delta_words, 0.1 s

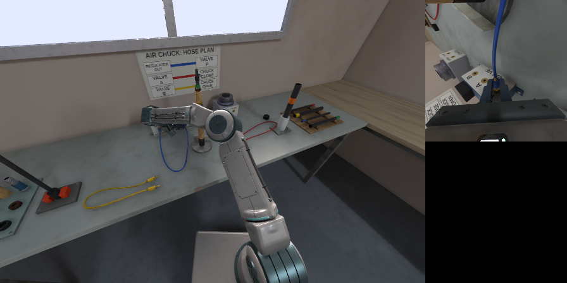R -167 485 654, 46 65 60, -65 71 -28, 14. Base. Camera 540, 0 68 73, 100 0 0

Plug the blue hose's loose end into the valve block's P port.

R left 7 away 16 tipaway 2 ccw 2 close 13 B500500500
